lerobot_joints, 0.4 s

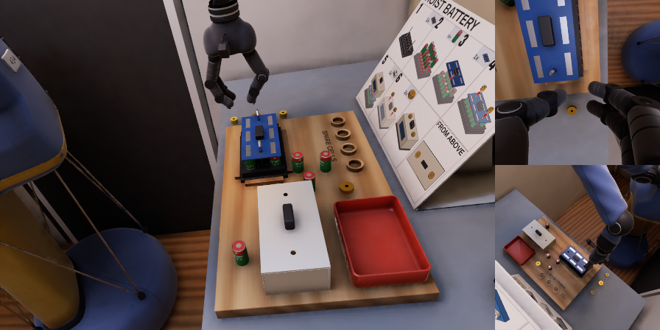R joints -29 130 28 129 -62 21 13, 580 -386 131, 1 1 -100, -78 63 0, 28, tips 0 -26 176, 15 25 178, -15 25 178. Torso joints 539. Base. Camera 286 -1038 515, 30 71 -64, 86 -50 -15
{"j1.pos": -28.7, "j2.pos": 129.6, "j3.pos": 28.2, "j4.pos": 128.6, "j5.pos": -62.0, "j6.pos": 21.2, "j7.pos": 12.5, "grip.pos": 19, "thumb_x.pos": 0.0, "thumb_y.pos": -26.1, "thumb_z.pos": 176.4, "index_x.pos": 15.2, "index_y.pos": 24.6, "index_z.pos": 177.7, "middle_x.pos": -15.2, "middle_y.pos": 25.0, "middle_z.pos": 177.7, "t1.pos": 539.1, "forward.pos": 0.0, "left.pos": 0.0, "turn_left.pos": 0.0}

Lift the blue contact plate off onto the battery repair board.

{"j1.pos": -20.9, "j2.pos": 123.5, "j3.pos": 20.3, "j4.pos": 125.4, "j5.pos": -68.2, "j6.pos": 21.9, "j7.pos": -7.7, "grip.pos": 19, "thumb_x.pos": 0.0, "thumb_y.pos": -26.6, "thumb_z.pos": 176.2, "index_x.pos": 15.2, "index_y.pos": 24.2, "index_z.pos": 177.7, "middle_x.pos": -15.2, "middle_y.pos": 25.1, "middle_z.pos": 177.7, "t1.pos": 538.3, "forward.pos": 0.0, "left.pos": 0.1, "turn_left.pos": 0.0}
